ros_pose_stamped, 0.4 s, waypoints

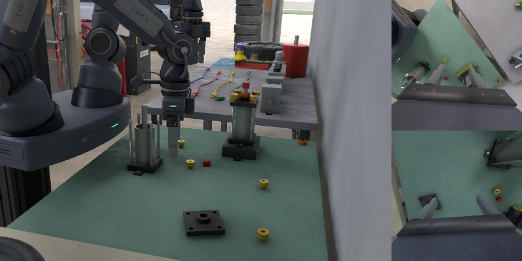R 442 -83 142, -1 1 -100, -37 93 1, 97. L 313 316 273, 0 0 -100, 63 77 0, 60. Base. Camera 814 -864 473, -36 88 -33, 92 38 3
right_pose: {position: {x: 0.4425, y: -0.0829, z: 0.1423}, orientation: {x: 0.188, y: -0.982, z: -0.004, w: 0.003}}
right_gripper: {position: 0.0966}
left_pose: {position: {x: 0.3127, y: 0.3160, z: 0.2732}, orientation: {x: 0.337, y: 0.942, z: 0.000, w: 0.001}}
left_gripper: {position: 0.0597}
base: {forward: 0.0000, left: 0.0000, turn_left: 0.000}

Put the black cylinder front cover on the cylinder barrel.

right_pose: {position: {x: 0.5537, y: -0.1741, z: 0.0581}, orientation: {x: 0.255, y: -0.967, z: -0.002, w: -0.002}}
left_pose: {position: {x: 0.3126, y: 0.3157, z: 0.2731}, orientation: {x: 0.337, y: 0.942, z: 0.000, w: 0.001}}
base: {forward: -0.0002, left: 0.0000, turn_left: 0.000}
